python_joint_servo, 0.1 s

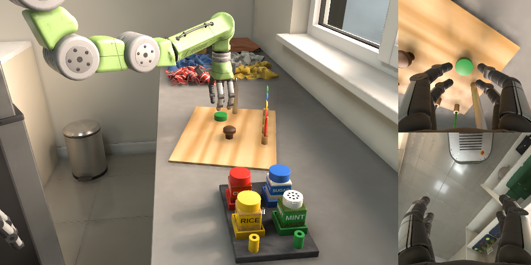R joints -23 -41 92 68 75 -165 8, 383 -68 137, 0 0 -100, 0 100 0, 126, tips 18 -74 147, 18 74 147, -18 74 147, -18 -74 147. L joints 90 17 54 30 44 -126 -69, 80 724 69, 0 0 -100, -92 40 0, 46, tips 19 31 146, 18 -31 147, -18 -31 147, -18 31 147. Torso joints 745. Base. Camera 869 -15 508, -69 56 -46, 64 77 -2
right.servo_j([-0.401, -0.718, 1.601, 1.182, 1.313, -2.880, 0.143])
right.gripper.move(0.126)
right.move_thumb(0.018, -0.074, 0.147)
right.move_index(0.018, 0.074, 0.147)
right.move_middle(-0.018, 0.074, 0.147)
right.move_ring(-0.018, -0.074, 0.147)
left.servo_j([1.570, 0.293, 0.944, 0.526, 0.772, -2.199, -1.208])
left.gripper.move(0.046)
left.move_thumb(0.019, 0.031, 0.146)
left.move_index(0.018, -0.031, 0.147)
left.move_middle(-0.018, -0.031, 0.147)
left.move_ring(-0.018, 0.031, 0.147)
torso.move(0.745)
base.move(0.000, 0.000, 0.000)

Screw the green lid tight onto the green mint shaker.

left.servo_j([1.569, 0.297, 0.878, 0.540, 0.726, -2.123, -1.250])
left.gripper.move(0.047)
left.move_thumb(0.018, 0.032, 0.146)
left.move_ring(-0.018, 0.032, 0.147)
